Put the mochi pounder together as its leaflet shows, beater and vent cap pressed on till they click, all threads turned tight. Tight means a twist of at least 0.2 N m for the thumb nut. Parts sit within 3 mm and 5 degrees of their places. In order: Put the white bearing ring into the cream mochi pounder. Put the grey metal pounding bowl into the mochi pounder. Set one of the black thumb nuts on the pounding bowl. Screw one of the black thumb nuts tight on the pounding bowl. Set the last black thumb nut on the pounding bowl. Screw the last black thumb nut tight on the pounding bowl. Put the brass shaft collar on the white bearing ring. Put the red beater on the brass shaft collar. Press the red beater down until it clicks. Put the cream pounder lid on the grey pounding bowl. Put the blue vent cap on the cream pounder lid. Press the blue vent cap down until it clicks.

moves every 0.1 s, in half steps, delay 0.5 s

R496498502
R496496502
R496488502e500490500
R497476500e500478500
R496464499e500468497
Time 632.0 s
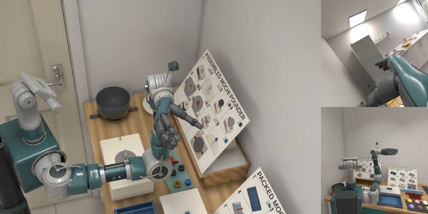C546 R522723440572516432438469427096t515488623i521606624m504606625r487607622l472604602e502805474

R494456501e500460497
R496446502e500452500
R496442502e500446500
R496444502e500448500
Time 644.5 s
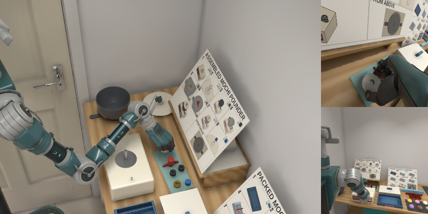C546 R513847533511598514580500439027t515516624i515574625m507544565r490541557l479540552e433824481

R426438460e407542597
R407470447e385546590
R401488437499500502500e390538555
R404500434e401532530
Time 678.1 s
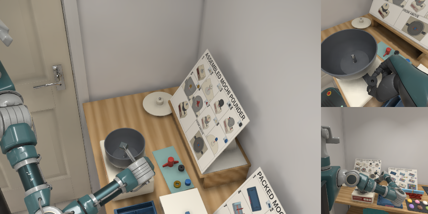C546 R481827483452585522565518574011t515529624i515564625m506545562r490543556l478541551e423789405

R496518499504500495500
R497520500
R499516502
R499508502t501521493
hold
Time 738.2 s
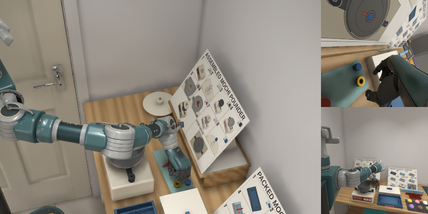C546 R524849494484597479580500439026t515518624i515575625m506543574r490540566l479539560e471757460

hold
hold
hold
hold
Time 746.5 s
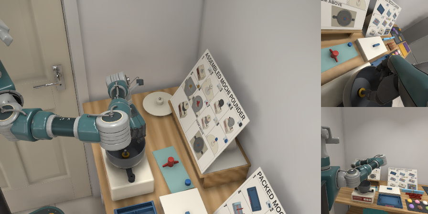C546 R482809513488599492571503430026t515518624i516575625m506543574r490540566l478539559e469738456

R546598504510512490500
R543598504510512490500
R536590506510510490500
R529574506509508492500
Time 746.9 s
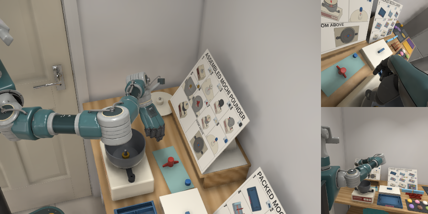C546 R501814517492600501564506423026t515518624i516575625m506543574r490540566l478539560e469739459

R516544503
hold
R497500500
hold
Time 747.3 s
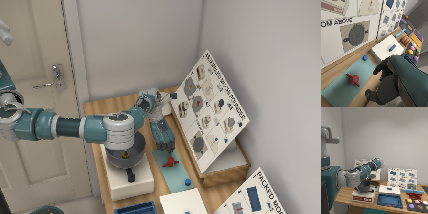C546 R512833518498600509557509418026t515518624i516575625m506543574r490540566l478539560e471750464

R497502500
R499522504
R499544507
R501552506e500528526
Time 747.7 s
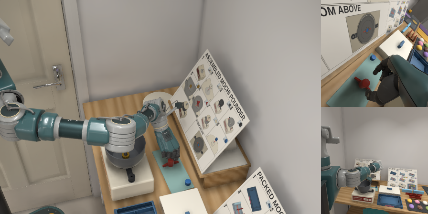C546 R517843519501599513554510417026t515518624i516575625m506543574r490540566l478539560e471756466

R497542503
R497522500
hold
R497500500
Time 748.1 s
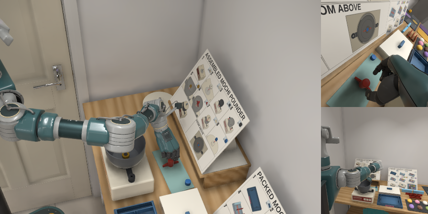C546 R517845519501599513555510417026t515518624i516575625m506543574r490540566l478539560e471757467

hold
Rt500503500i499498500
Rt500508500i499493500
Rt500512500i500489500
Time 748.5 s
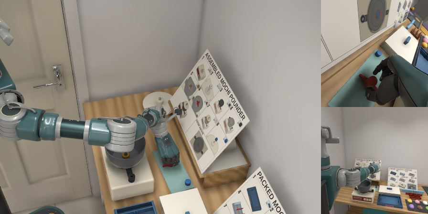C546 R518854520501599513554510417026t515518624i516575625m506543574r490540566l478539560e471762470

Rt500511500i501489500
Rt500501500i500498500
Rt501505498i501493498m500500499r500500499l501500498
Rt501513495i502485495m500500497r500500497
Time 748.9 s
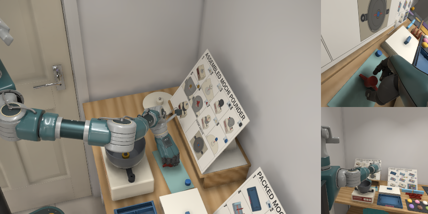C546 R518854520501599513554510417025t515519624i515575625m506543574r490540566l478539560e471762470

Rt502519494i503482494l501500497
Rm500500497r500500497
Rt502519494i503481493m500500497r500500497l501500497
Rm500500497r500500497
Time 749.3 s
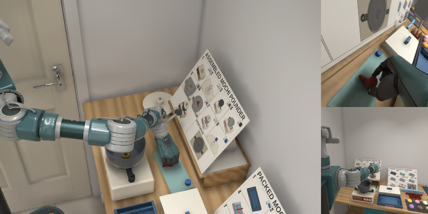C546 R518854520501599513554510417011t515529625i515566626m506543574r490540566l478539560e471762470

Rm500500497r500500497l500500498
Rm500500497r500501497l500500498
R496492499
R494464498500494500500m500500497r500501498l500501498
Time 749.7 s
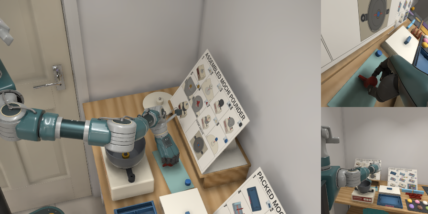C546 R518854520501599513554510417009t515530623i516564625m506543571r490540563l479539557e471762470

R490434497500484500500
R487414494500474500500
R482412490500466500500m500501498r500501499l500501499
R479416491500462500500e490450440
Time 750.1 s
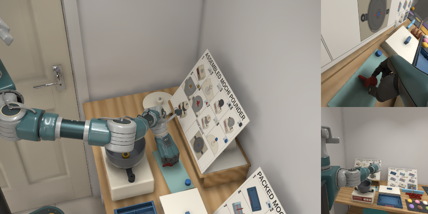C546 R518854520501599513554510417009t515530624i516564625m506544567r490540559l479539554e471762470

R478422489500460500500e487454443
R475426490500460503500r499501499l500501499e483460439
R475430490500462503500e480468439
R472430490502462501500e477472440
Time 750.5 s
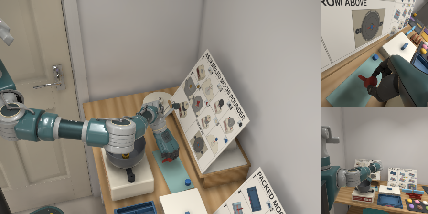C546 R516843519500599513563510423009t515530624i516564625m506544564r490541557l478540552e471755464

R469432490500462500500
R465434489500460500500
R462438490500460500500
R456444490500460503500
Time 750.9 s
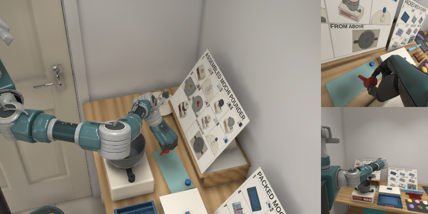C546 R512827517497599513582510444009t515530624i516564625m506545563r490542556l478541551e468746451

R451452491500462503500
R445464491500462500500
R438478491500462500500
R432494491500460503500
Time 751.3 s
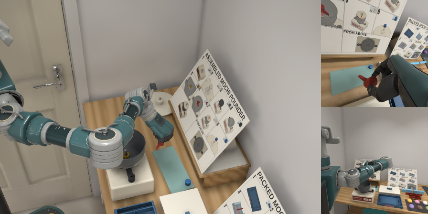C546 R506813514493599512594510468009t515530624i516564625m506545563r490542556l478542551e463741439

R430510491500460503500
R428526493500460500500t503519494i502481494r500501500e470522460
R430540494500462500500e472520464
R439552496502468501500
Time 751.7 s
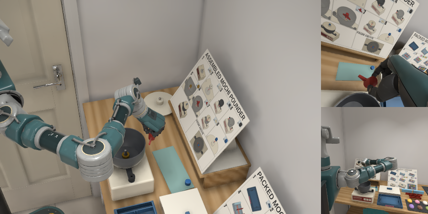C546 R496803512490599509599510496009t515530624i516564625m506545563r490542556l478542551e457741428

R450556498502474501500
R470538499
R487512500500494500500
hold
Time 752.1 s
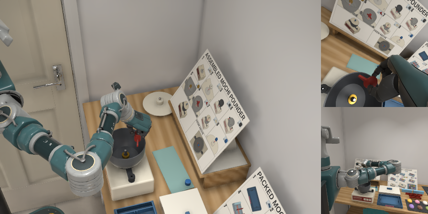C546 R484803510488599506597510521009t515530624i516564625m506545563r490542556l478542551e451745419

R497498500
R497500500
R497506497501496496500
R494510495504490493500
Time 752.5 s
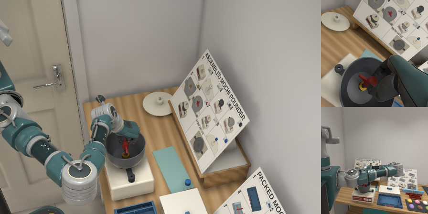C546 R473814509487599504590510542009t516530624i515564625m506545562r490543556l478542551e448748415

R494514495504490493500
R494516495502494494500
R496518499
R497518500
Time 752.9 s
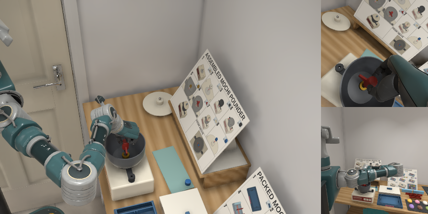C546 R473814509487599504590510542009t516530624i515564625m506545562r490543556l478542551e448748415

R499520502
R497518500
R497516500t501518494
R497510500
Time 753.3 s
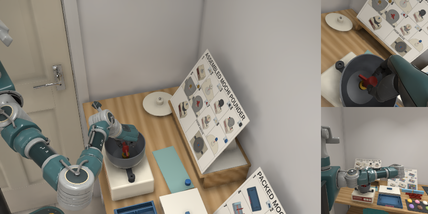C546 R472818508492600505588505548009t516530624i515564625m506545562r490543556l478542551e446750412

hold
hold
Rt500514496i502485495
Rt500505499i501495499
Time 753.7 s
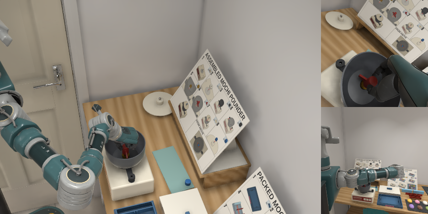C546 R472821508492600505588505548009t516530624i515564625m506545562r490543556l478542551e446751413

Rt500499500i500501500
Rt500499500i500501500
Rt500499500i500502500
Rt500498500i500502500
Rt500497500i500504500
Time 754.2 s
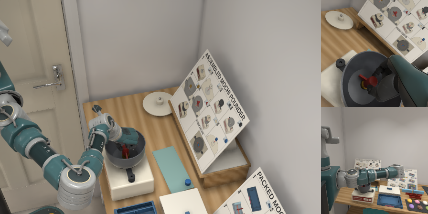C546 R472821508492600505588505548009t516530624i515564625m506545562r490543556l478542551e447751413

Rt500496500i500503500
Rt500498500m500499502r500499502l500499501
Rt499498500i500501500m500499506r500498504l500498504
R497496500m500499509r500497505l501497504
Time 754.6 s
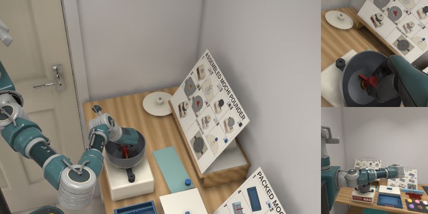C546 R472822508492600505588505548013t516528624i515566625m506545562r490543556l478542551e447751413

R496482502m500499507r500499506l501499505
R496468502498498496500m500500502
R495468503493500489500m500500502r500500504l500500503
R493476505491500485500m500500502r500500502
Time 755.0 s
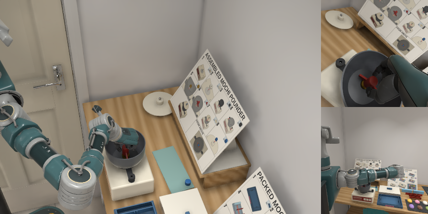C546 R472822508492600505588505548018t516524624i515570625m506544564r490542557l478541551e447751413

R493488505493500489500r500500502l500500502
R496496502497500495500m500501502
Rl501500501
hold
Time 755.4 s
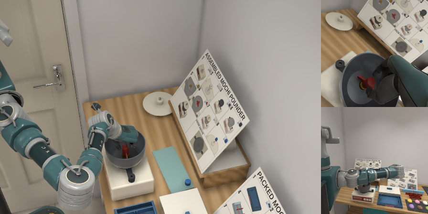C546 R472818508494600504588503548018t515523624i515571625m506543571r490541563l478540557e446751413

hold
hold
hold
R496500502
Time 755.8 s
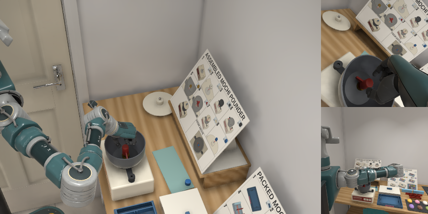C546 R472816508500600500588500548019t515523624i515571625m506543574r490541566l478539559e448750414

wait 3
Rt500504500i500495500
hold
Ri500495500
Rt500503500i500495500
Ri500495500
Rt499503500i500495500
Rt500503500i501495500
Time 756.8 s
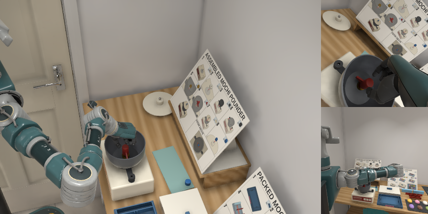C546 R472816508500600500588500548016t515525624i515568625m506543574r490541566l479539559e448750415

Rt500503500i501495500
Rt500503500i500496500
Rt500503500
Rt500503500i500499500
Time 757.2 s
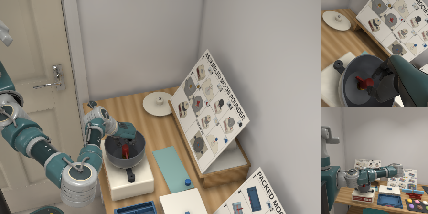C546 R472816508500600500588500548009t515528624i515562625m506544574r490541566l479539559e448750415

Rt500504500
hold
Rt500501500i501497499
Rt501507498i502490497m500500498r500500499l500500499
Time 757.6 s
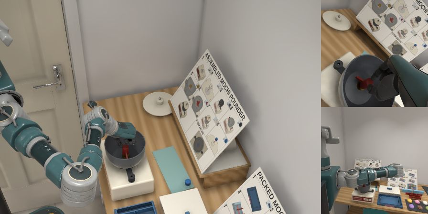C546 R472816508500600500588500548003t515532624i516557626m506544574r490541566l479539559e448750415

Rt499500500i500499500m499500500r500499500l500500501
R496504499t500506498i500495498m500500499r500500499l500500499
R496510499t500506498m500500497r500500497l501500497
R496516499t500499501i499504501m500500501r500500501l501500500
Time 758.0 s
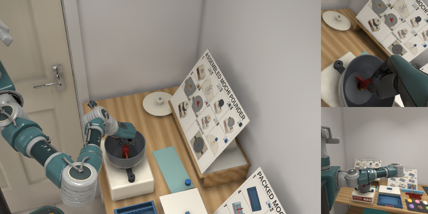C546 R472816508500600500588500548000t515536624i516556626m506544574r490541566l479539559e448750415

R497516500500498500500r500500502l500500502
R496518499t500499501i499506502m500500502r500500502l500500502
R497524497499498502500i499506502m500500501
R497526497i499508502
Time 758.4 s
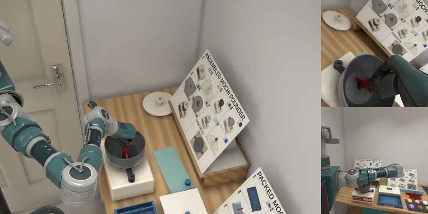C546 R472817508500600500588500548000t515539623i517551624m506544573r490540565l479539559e448750414

Ri498509503
R495514496i498511504
R497496497t500501500i498512504
R497478497i498512503
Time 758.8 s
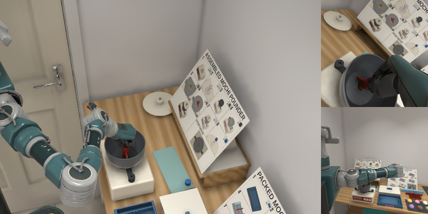C546 R472818508501600501587499549000t515537624i517551624m506543574r490540566l479539560e448750415

R500464500i498510502
R496464502i500499500
Ri501495499
R496492502i501494498
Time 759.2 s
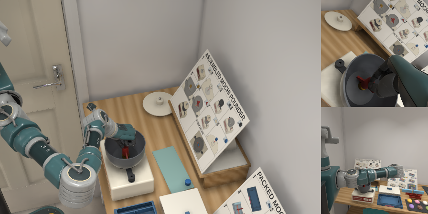C546 R471818508501600501587499549000t515537624i517552625m506543574r490540566l479539560e448751414

hold
hold
hold
R497516500
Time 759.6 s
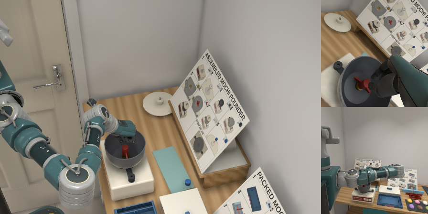C546 R471812508500600500587500549000t515538624i515561627m506543575r490540566l479539560e447750413

R497532500
R497536500
R497526500
R497520500500498500500
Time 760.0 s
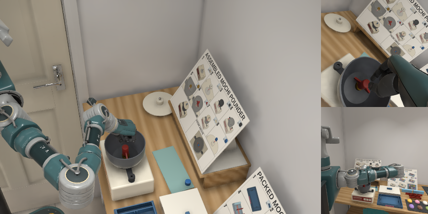C546 R472812508500600500587500549000t515538624i516556625m506543575r490540566l479539560e447750413

R496520499
R494526498499496502500i500501501
R495532496
Ri500502502
